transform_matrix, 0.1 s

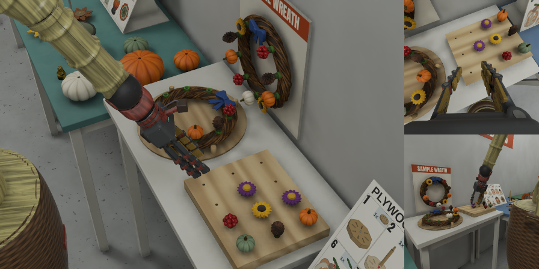R 547 77 98, 55 -8 -83, -13 -99 0, 53. Base. Camera 399 -929 1151, 12 71 -69, 98 -19 -3
matrix: 0.826 -0.134 0.548 0.547 -0.110 -0.991 -0.076 0.077 0.553 0.003 -0.833 0.098; gripper: 0.053
base: 0.000 0.000 0.000

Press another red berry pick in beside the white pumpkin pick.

matrix: 0.804 -0.262 0.534 0.565 -0.215 -0.965 -0.150 0.023 0.555 0.005 -0.832 0.094
